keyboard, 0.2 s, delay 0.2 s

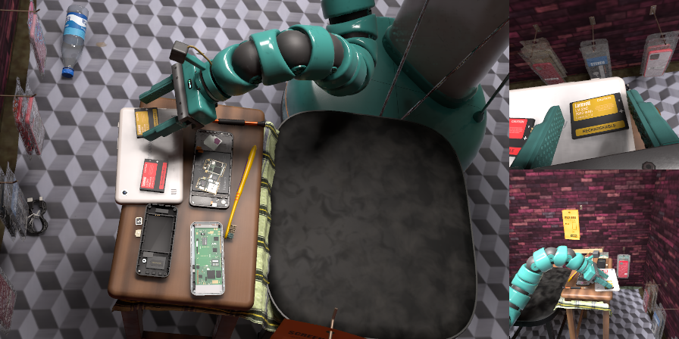R -61 910 585, -76 64 -13, -16 0 99, 66. Camera 1455, 12 87 47, 99 -13 0

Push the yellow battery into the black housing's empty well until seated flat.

> x3
